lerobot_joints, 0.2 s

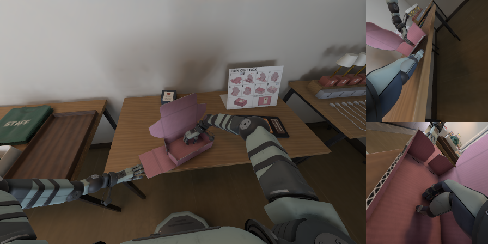R joints 86 15 34 51 -5 -48 -100, 550 -106 815, -7 1 -100, -2 100 2, 25, tips 13 20 105, 18 58 105, 3 58 105, -11 58 102. L joints 88 56 22 102 -25 -9 -115, 383 231 780, 11 -19 -98, -46 86 -22, 25, tips 47 -87 63, 22 -121 81, 3 -128 85, -15 -122 82. Torso joints 790. Base. Camera 129 -7 1520, 65 -7 -76, -11 -99 0
{"right_j1.pos": 85.9, "right_j2.pos": 14.7, "right_j3.pos": 33.7, "right_j4.pos": 51.4, "right_j5.pos": -4.7, "right_j6.pos": -47.9, "right_j7.pos": -99.8, "right_grip.pos": 31, "right_thumb_x.pos": 13.3, "right_thumb_y.pos": 20.3, "right_thumb_z.pos": 104.7, "right_index_x.pos": 17.7, "right_index_y.pos": 57.7, "right_index_z.pos": 105.0, "right_middle_x.pos": 3.2, "right_middle_y.pos": 58.3, "right_middle_z.pos": 105.3, "right_ring_x.pos": -10.6, "right_ring_y.pos": 58.3, "right_ring_z.pos": 102.4, "left_j1.pos": 88.0, "left_j2.pos": 56.2, "left_j3.pos": 21.8, "left_j4.pos": 101.8, "left_j5.pos": -24.7, "left_j6.pos": -9.1, "left_j7.pos": -115.2, "left_grip.pos": 31, "left_thumb_x.pos": 46.8, "left_thumb_y.pos": -87.1, "left_thumb_z.pos": 62.9, "left_index_x.pos": 22.5, "left_index_y.pos": -120.6, "left_index_z.pos": 81.4, "left_middle_x.pos": 3.2, "left_middle_y.pos": -128.2, "left_middle_z.pos": 85.5, "left_ring_x.pos": -14.9, "left_ring_y.pos": -121.8, "left_ring_z.pos": 81.9, "t1.pos": 790.1, "forward.pos": 0.0, "left.pos": 0.0, "turn_left.pos": 0.0}

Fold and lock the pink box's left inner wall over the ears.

{"right_j1.pos": 85.0, "right_j2.pos": 14.4, "right_j3.pos": 33.7, "right_j4.pos": 50.3, "right_j5.pos": -4.7, "right_j6.pos": -48.5, "right_j7.pos": -99.9, "right_grip.pos": 36, "right_thumb_x.pos": 11.2, "right_thumb_y.pos": 18.0, "right_thumb_z.pos": 105.4, "right_index_x.pos": 17.8, "right_index_y.pos": 57.9, "right_index_z.pos": 104.8, "right_middle_x.pos": 3.2, "right_middle_y.pos": 62.8, "right_middle_z.pos": 107.1, "right_ring_x.pos": -10.6, "right_ring_y.pos": 58.2, "right_ring_z.pos": 101.8, "left_j1.pos": 90.0, "left_j2.pos": 55.5, "left_j3.pos": 22.7, "left_j4.pos": 102.2, "left_j5.pos": -24.9, "left_j6.pos": -11.1, "left_j7.pos": -113.9, "left_grip.pos": 30, "left_thumb_x.pos": 46.7, "left_thumb_y.pos": -87.3, "left_thumb_z.pos": 63.1, "left_index_x.pos": 22.9, "left_index_y.pos": -119.8, "left_index_z.pos": 81.9, "left_middle_x.pos": 3.2, "left_middle_y.pos": -128.2, "left_middle_z.pos": 85.4, "left_ring_x.pos": -15.0, "left_ring_y.pos": -121.3, "left_ring_z.pos": 82.3, "t1.pos": 789.7, "forward.pos": 0.0, "left.pos": 0.0, "turn_left.pos": 0.0}
